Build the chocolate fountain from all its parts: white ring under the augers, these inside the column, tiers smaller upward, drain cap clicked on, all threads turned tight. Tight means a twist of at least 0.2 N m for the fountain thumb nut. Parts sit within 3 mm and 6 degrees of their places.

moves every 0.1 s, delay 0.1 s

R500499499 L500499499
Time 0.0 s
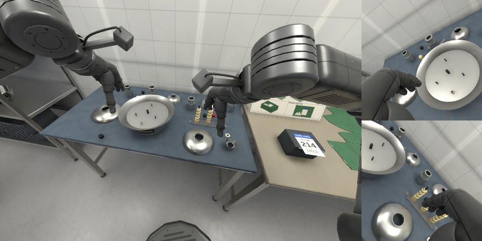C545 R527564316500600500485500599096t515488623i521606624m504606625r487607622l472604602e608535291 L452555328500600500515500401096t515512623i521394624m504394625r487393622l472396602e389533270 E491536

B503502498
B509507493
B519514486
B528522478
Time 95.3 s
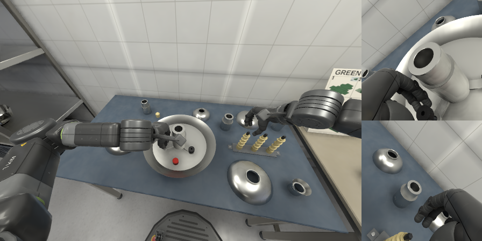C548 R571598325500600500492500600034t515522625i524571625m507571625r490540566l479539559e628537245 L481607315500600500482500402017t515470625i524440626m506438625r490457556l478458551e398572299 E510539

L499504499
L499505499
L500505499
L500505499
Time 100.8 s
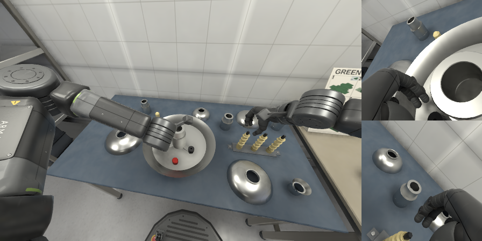C548 R570598325500600500492500600034t515522625i524571625m507571625r490540566l479539559e628537245 L474611318500600500555500416042t516486625i524430626m506430625r490460566l478461560e415539309 E510539

L504499518t497490499
L515499513t501491499
L522499506t504494500
L522499496t508499501
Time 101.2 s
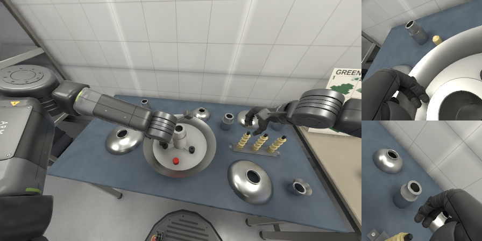C548 R571598325500600500492500600034t515522625i524571625m507571625r490540566l479539559e628537245 L476611324500600500554500416027t507472623i524430626m506430625r490460566l478461560e415539309 E510539

L518500487t509505502
L506501482t506509502
L494501481t502510502e500498499
L483500486t500509501
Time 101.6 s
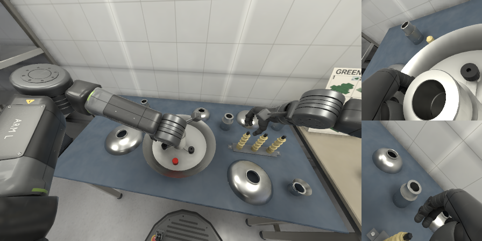C548 R571598325500600500492500600034t515522625i524571625m507571625r490540566l479539559e628537245 L481611320500600500554500416028t519472624i524430626m506430625r490460566l478461560e421540311 E510539

L477500492t496506500
L477501500t492502500
L482500509t491496499
L493499516t494491499
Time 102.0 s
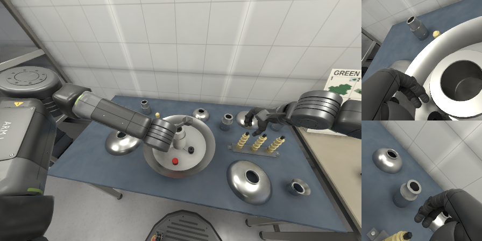C548 R571599325500600500492500600034t515522625i524571625m507571625r490540566l479539559e628537246 L474612318500600500555500416041t517486625i524430626m506430625r490460566l478461560e415540309 E510539

L503499518t497490499
L507499514t501489499
L506499507t506491500
Lt508495500
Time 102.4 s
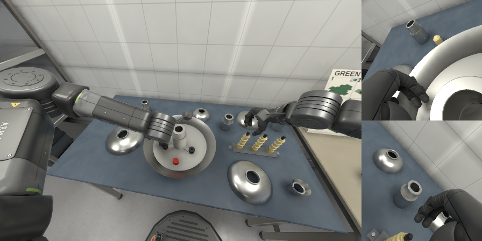C548 R571599326500600500492500600034t515522625i524571625m507571625r490540566l479539559e628537246 L474612324500600500554500416030t508474623i524430626m506430625r490460566l478461560e414540309 E510539

Lt508499501
Lt506502501
Lt505504501
L502499498t502505501
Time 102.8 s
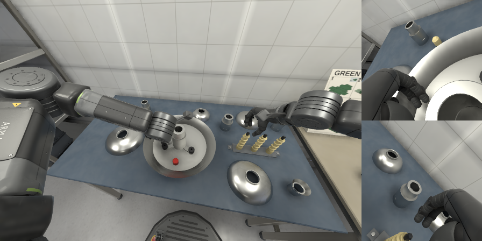C548 R571599325500600500492500600034t515522625i524571625m507571625r490540566l479539559e628537245 L475612324500600500554500416026t516471624i524430626m506430625r490460566l478461560e414540309 E510539

L505499498t501506501
L507499498t500507501
L507499497t500508501
L507500496t499509501
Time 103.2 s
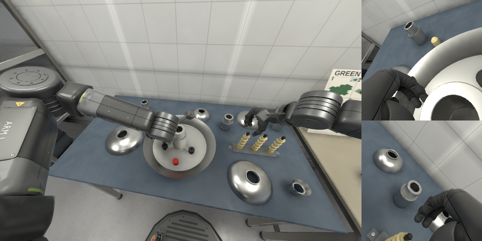C548 R571599325500600500492500600034t515522625i524571625m507571625r490540566l479539559e628537245 L477612324500600500555500416026t517470624i524430626m506430625r490460566l478461560e416540309 E510539

L507500496t498511501
L507500496t497512501
L506500495t496513501
L504500494
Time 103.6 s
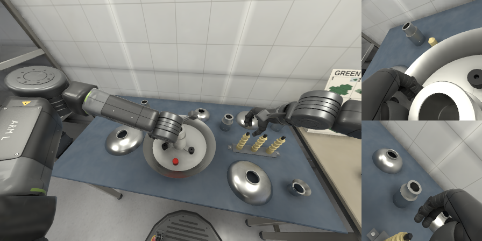C548 R571599325500600500492500600034t515522625i524571625m507571625r490540566l479539559e628537245 L479612324500600500555500416030t518474624i524430626m506430625r490460566l478461560e418541310 E510539

L503499494t495509501e506498502
L503499494e506498502
L503499494t495503500e506498502
L501499494t497499500
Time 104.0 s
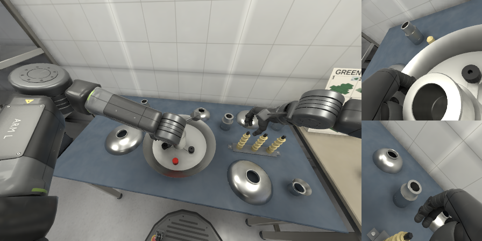C548 R571598325500600500492500600034t515522625i524571625m507571625r490540566l479539559e628537245 L481611321500600500555500416039t514484625i524430626m506430625r490460566l478461560e421540311 E510539

L499499493t500495500
L497499493t502493500
L496499494
L495499495t501495499
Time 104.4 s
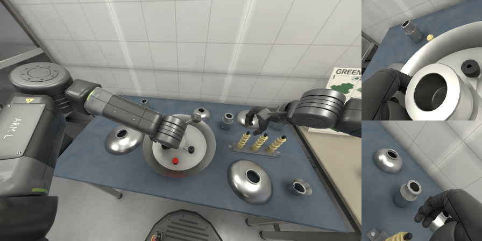C548 R571598325500600500492500600034t515522625i524571625m507571625r490540566l479539559e628537245 L481611319500600500555500416035t515479625i524430626m506430625r490460566l478461560e421539311 E510539

L494499496
L493499496t498496499
L492499497
L491499498t496495499
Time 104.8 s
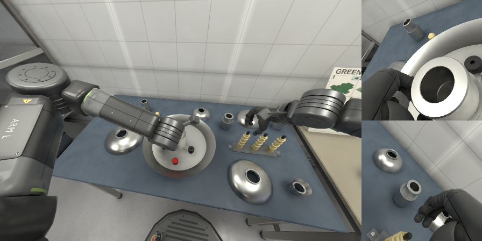C548 R571598325500600500492500600034t515522625i524571625m507571625r490540566l479539559e628537245 L479611317500600500555500416034t518479625i524430626m506430625r490460566l478461560e420539311 E510539

L491499498t495494499
L491499499
L491499501t495491498
L491499502
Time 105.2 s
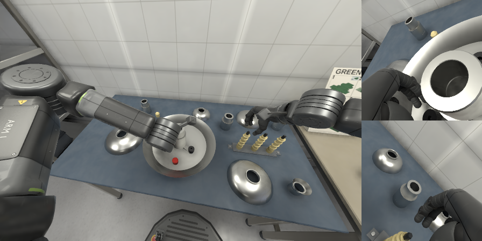C548 R571598325500600500492500600034t515522625i524571625m507571625r490540566l479539559e628537245 L477611317500600499554500416035t514480625i524430626m506430625r490460566l478461560e417540310 E510539

L492499503t499491498
L493499503t502492499
L494499504
L496499504t504497500
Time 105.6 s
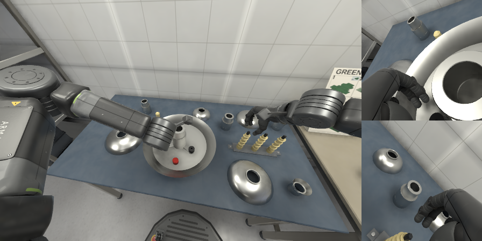C548 R571598325500600500492500600034t515522625i524571625m507571625r490540566l479539559e628537245 L474611318500600500555500416027t512472623i524430626m506430625r490460566l478461560e415540309 E510539

L497498505t503500500
L498498506t503501501
L499499506t503501501
L501499506t504502501
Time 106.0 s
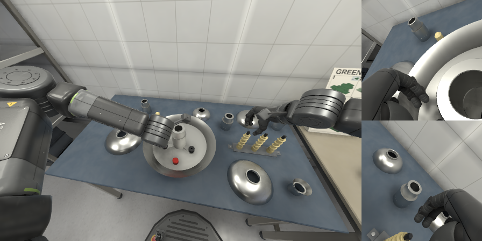C548 R571598325500600500492500600034t515522625i524571625m507571625r490540566l479539559e628537245 L473611320500600500554500416027t513472624i524430626m506430625r490460566l478461560e413540308 E510539

L503500505t504503501
L504499504t504504501
L505500503t504505501
L506500503t505506501e507497502
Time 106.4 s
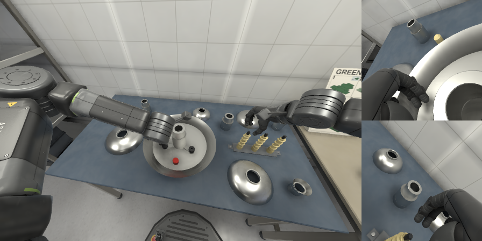C548 R571598325500600500492500600034t515522625i524571625m507571625r490540566l479539559e628537245 L474611322500600500554500416027t513472624i524430626m506430625r490460566l478461560e413540308 E510539

L507500502t506507501
L508499501t506508501
L509500499t506509501
L509500498t506511501
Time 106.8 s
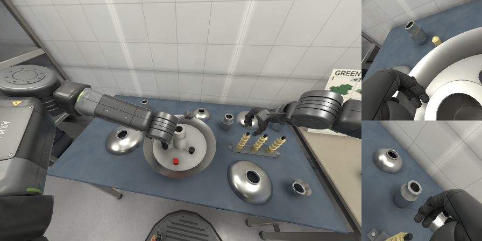C548 R571599325500600500492500600034t515522625i524571625m507571625r490540566l479539559e628537245 L476611324500600500555500416026t514470623i524430626m506430625r490460566l478461560e415539309 E510539

L508501497t505513502
L508501496t504514502
L507500495t499511501
L506500494t497509501
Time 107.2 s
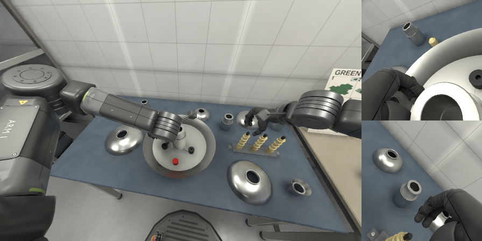C548 R571599325500600500492500600034t515522625i524571625m507571625r490540566l479539559e628537245 L479612324500600500555500416035t521479625i524430626m506430625r490460566l478461560e418540310 E510539

L504499495t495498500
L504500495t496494500
L503499495t497493499
L502499494t498494499
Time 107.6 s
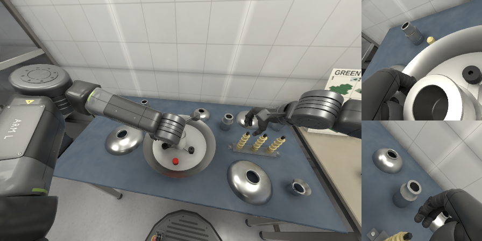C548 R571598325500600500492500600034t515522625i524571625m507571625r490540566l479539559e628537245 L481612322500600500555500416035t517480625i524430626m506430625r490460566l478461560e420540311 E510539

L500499493t498496499
L499499493t497497500
L497499493
L495499494t496500500
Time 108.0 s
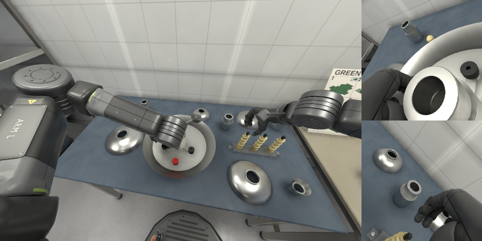C548 R571599325500600500492500600034t515522625i524571625m507571625r490540566l479539559e628537245 L481612320500600500555500416030t517474624i524430626m506430625r490460566l478461560e421540311 E510539

L493499495t496500500
L492499496t495500499
L491500496
L491500496t492499499
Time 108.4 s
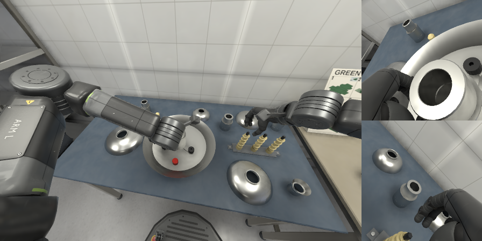C548 R571599325500600500492500600034t515522625i524571625m507571625r490540566l479539559e628537245 L480612318500600500555500416032t519477625i524430626m506430625r490460566l478461560e420540311 E510539

L490500496
L499499499500500500500t489497499
Lt488496499
Lt488494499
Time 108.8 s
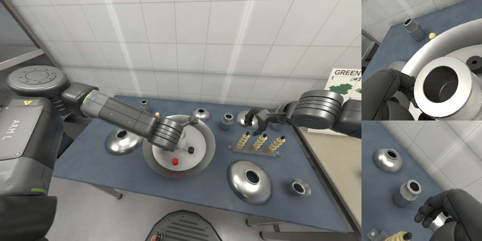C548 R570599325500600500492500600034t515522625i524571625m507571625r490540566l479539559e628537245 L480612318501600500555500416034t517479625i524430626m506430625r490460566l478461560e419541311 E510539

hold
Lt491494498
hold
Lt492494498
L498493498500500502500t492493498
L500487497500499502500e507486500
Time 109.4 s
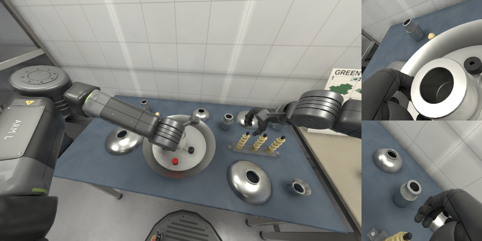C548 R570599325500600500492500600034t515522625i524571625m507571625r490540566l479539559e628537245 L480612318501600500555500416034t515478625i524430626m506430625r490460566l478461560e420541311 E510539

L501487497500488501500t493492498e517474500
L500492496500475500500t499494499e527472500
L500497496500469500500t505501501e528474500
L499502495500470500500t507504501e526483500
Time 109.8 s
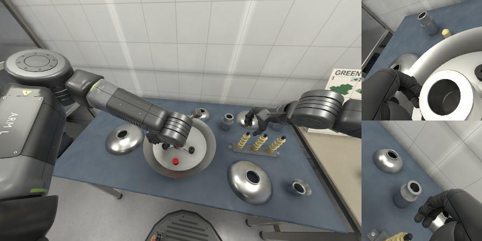C548 R571599325500600500492500600034t515522625i524571625m507571625r490540566l479539559e628537245 L480608317499600500572500430026t507471623i524430626m506430625r490460566l478461560e426533311 E510539

L498509497500479500500t506505501e519489500
L498513498e513498501
L498510499e506501501
L499505499499500500500e502502501
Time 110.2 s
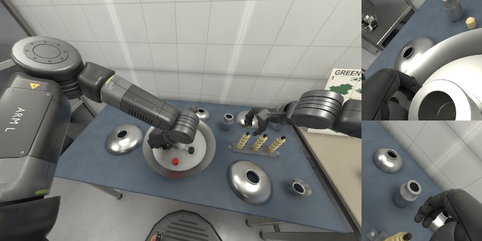C548 R571598325500600500492500600034t515522625i524571625m507571625r490540566l479539559e628537245 L480612315499600500586500450031t514476624i524430626m506430625r490460566l478461560e434528311 E510539

Lt501500500
hold
hold
Lt500496500i500505500m500505500
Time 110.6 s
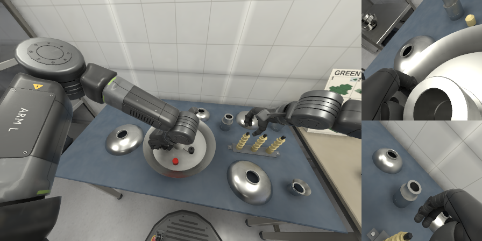C548 R571599325500600500492500600034t515522625i524571625m507571625r490540566l479539559e628537245 L480613316499600499586500450031t515476624i524430626m506430625r490460566l478461560e435528311 E510539

hold
L499499499i500506500m500505500
Lt500497500i500506500m500505500
Lt500497500i500506500m500505500
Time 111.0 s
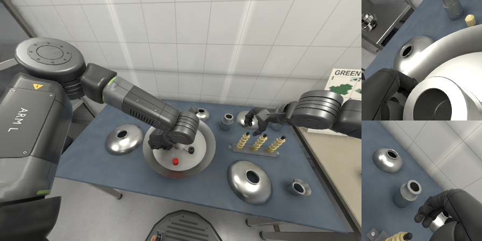C548 R571599325500600500492500600034t515522625i524571625m507571625r490540566l479539559e628537245 L480613316499600499586500450022t515472624i524436626m506435625r490460566l478461560e435528311 E510539

Lt500497500i500506500m500505500
Lt500497499i500503499m500502499
Lt501485495i498508497m499507496r500500498l501500498
Lt503474491i497512495m499512494r500500497
Lt503473490i498513495m499513494l501500497
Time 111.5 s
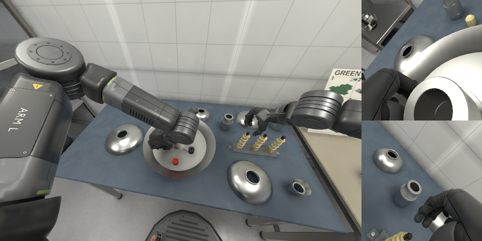C548 R571599325500600500492500600034t515522625i524571625m507571625r490540566l479539559e628537245 L480613316499600499586500450018t515471624i524439626m506438625r490460566l478461559e435528311 E510539

L500498499501503500500t502480493i499510496m500509496r500500497
L500498498501511499500r500500497l501500497
L501498499501517499500t501481494r500500497
L501498499500520499500m500510496r500500497l500500498
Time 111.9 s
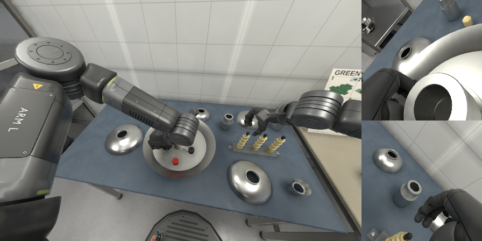C548 R571599325500600500492500600034t515522625i524571625m507571625r490540566l479539559e628537245 L480613315499600500583500445016t516469624i524439625m506438625r490460562l479461556e435528311 E510539

L501498499500520500500t500480493i497512496m500511496r500499497l500500498
L500498499500520500500t499477491i497514495m500512495l500500498
L500498499500520500500t499474490i497515494m500513494r500499498l500499498
L501498499500521499500t498474489i497516494r500499498e488494495
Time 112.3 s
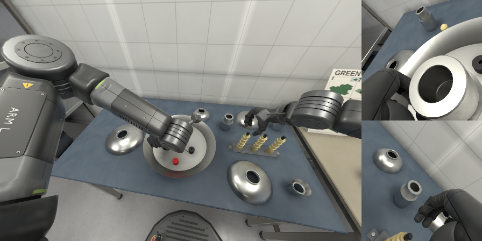C548 R571599325500600500492500600034t515522625i524571625m507571625r490540566l479539559e628537245 L481613315499600500566500425015t518469624i524439625m506439625r490460558l479461553e431527310 E510539

L501498499500520499500l500499499
L501498499501520499500t497474489i498516494r499499499l500499499
L501498499501521500500
L501498499500521500500
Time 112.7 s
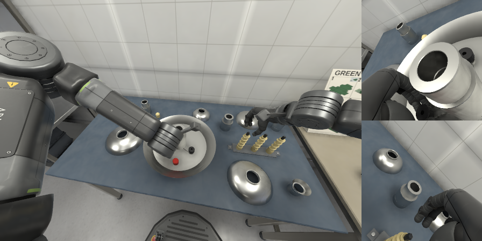C548 R571599325500600500492500600034t515522625i524571625m507571625r490540566l479539559e628537245 L481613315500600500543500410015t520468624i523438625m506439625r490459557l478459552e426525308 E510539

L501498499500518500500t495474489r500498499l500499499
L501498499500513499500
L501498499500510499500t493474489
L501498498500508499500e494498496
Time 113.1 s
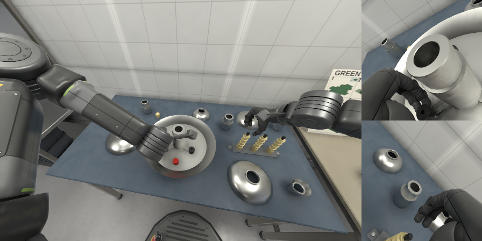C548 R571599325500600500492500600034t515522625i524571625m507571625r490540566l479539559e628537245 L480613315500600500521500402014t521468624i524438625m506440625r490457556l478458551e420525307 E510539

L502498498500508500500t492474489
L502498498500508500500
L502498498500508500500
L501498498500507499500t490474489
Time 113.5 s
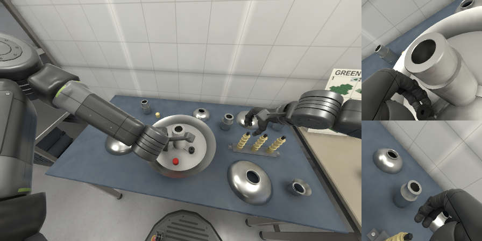C548 R571599325500600500492500600034t515522625i524571625m507571625r490540566l479539559e628537245 L480612315500600500511500401014t520468624i524438626m506440625r490457556l478458550e417524305 E510539

L501498498500507499500e490503497
L500499499500499500500
Le504500502
Lt489474489m499511495
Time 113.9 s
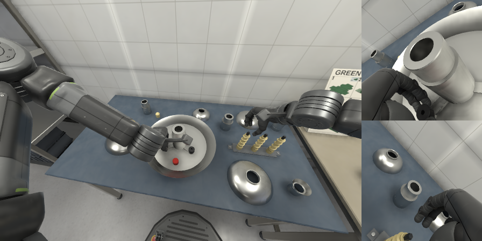C548 R571598325500600500492500600034t515522625i524571625m507571625r490540566l479539559e628537245 L480612315500600500506500400015t520468624i524438626m506440625r490457556l478458550e415525305 E510539

hold
hold
R498510499 Lt489474489
R498522499
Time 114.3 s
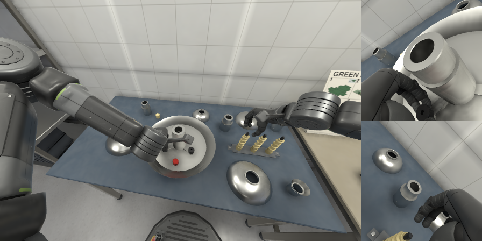C547 R571600326500600500492500600034t515522625i524571625m507571625r490540566l479539559e628537246 L480614316500600500509500400015t519468624i524438625m505440625r490457556l478458550e416526306 E510539

R498529498
R499525499 Lt488474488
R499515499
hold
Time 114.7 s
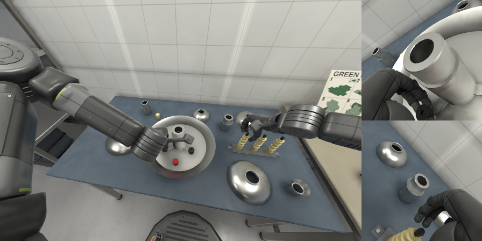C547 R570609326500600500492500600034t515522625i524571625m507571625r490540566l479539559e628541248 L480613316500600500509500400015t519468624i524439625m505439625r490457556l478458550e416526306 E510539

hold
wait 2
Rt500503500i500498500m500498500 Lt495481493i498512496m501509496
Rt500505500i500495500m500496500 Lt496493498i499504499m500503499
Rt500505500m500496500 Lt500501500i500499500m500499500
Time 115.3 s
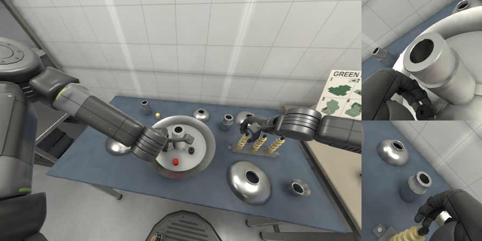C547 R570611326500600500492500600032t515524625i524570625m507570625r490540566l479539559e628542248 L480613316500600500509500400015t519469624i524438626m505439625r490457556l478458550e416526306 E510539

Rt500505500i500495500m500496500 Lt499501500i500499500
Rt500505500i500495500m500496500 Lt498502500i500499500m500498500
Rt500504500i500495500m500496500 L500499499500501500500t498502500i500498500m500498500
Rt500499500i500497500m500498500 Lt498506500i500494500m500494500r500501501l500501501
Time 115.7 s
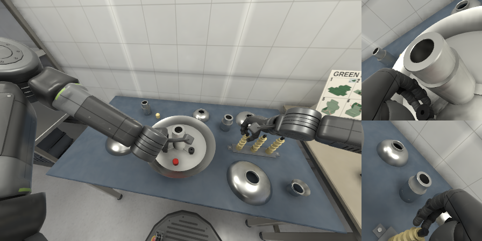C547 R570611326500600500492500600021t515529625i524564625m507566625r490540566l479539559e628542248 L480613316500600500508500400020t519471624i524436626m505437625r490457556l478458550e416526306 E510539

Rt500504498i499499499 Lt497510500i500490499m500488500r500501502l501503503
Rt500510497i499498499m499498499r500500498l500500498 Lt497507500i500492499m501491500r500502506l500501504
Rt501514496i499496498m499496498r500500497 Li500496500r500501504l501502504
R499497499t501511497r500500497l501500497 L498497500r500501506l501501505
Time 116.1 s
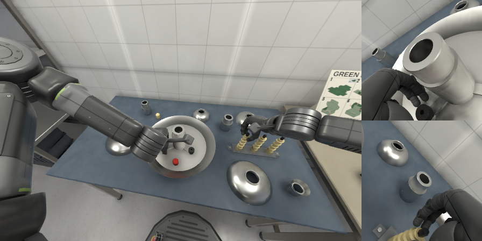C547 R570611326500600500492500600020t515530624i524564625m506565625r490540565l479540558e628542248 L481613316500600500508500400038t516479624i524427625m506427625r490459560l478460554e416526306 E510539

R498486499i499494498m500495498r500500497 L494488501500504500500r500501505
R496473499i499494499r500500497l501501498 L488479504500510500500l500500504e466497482
R486463498r500500497l500500498 L476476510500520500500l500500502e438505466
R474462497r500500497l500500498e491480511 L464480515500528500500r500500501e422513450
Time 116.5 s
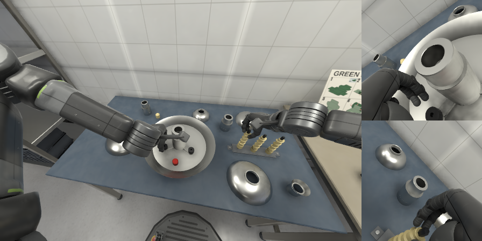C548 R569604325500600500492500600019t515531624i524564625m506565625r490540561l479540555e628540247 L477608317499600500499500400039t516480624i524427626m506426625r490460565l478461559e410524302 E510539

R466464498e485476517 L460486518500531499500
R464467498r500501497l500501498 L462490517500531499500
R465471497 L465494515500530500500
R466473497 L468496515501529500500
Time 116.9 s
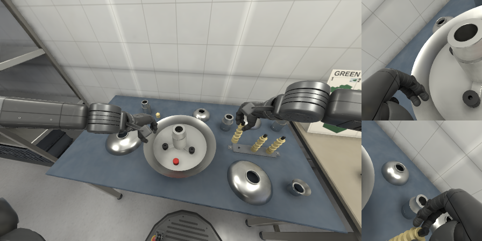C548 R557591325500600500492500600019t515531624i524564625m506565625r490540558l478540553e624532253 L463603324500600500458500409038t516480624i524427626m506426625r490460566l478461559e383530282 E510539

R467473497r500501499l500501498 L468499515501528500500e474531467
R468473497 L468501514501528500500e482532476
R467474497 L468506514500528500500e487527484
R465474497r499501499 L468510515500529500500e493520493
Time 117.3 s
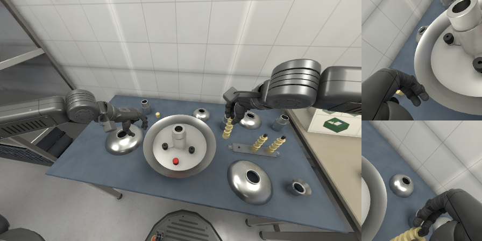C548 R544580324500600500492500600019t515531624i524564625m506565625r490541557l478542551e616524260 L450602330501600500427501431038t516480624i524427626m506426625r490460566l478461559e371541268 E510539

R464475497500501500500e472477516 L467515514500529500500e498516500
R461474497e468476516 L465517516501531500500e502514507
R458471496e465476515 L463518517501533500500e507512513
R454472495e462478516 L461521517501535500500e510512524
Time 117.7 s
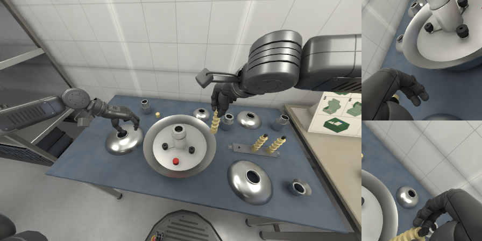C548 R528570323500600500493500600019t515531624i524564625m506565625r490542556l478542551e605515266 L436609336501600499406501465038t516480624i524427626m506426625r490460566l478461559e370548267 E510539

R450469496e456477515 L460523518501536499500
R447472495e452479514 L464524517501534499500
R449481495e453484513 L475523512501524500500
R457493495e459491512 L486518506501513500500
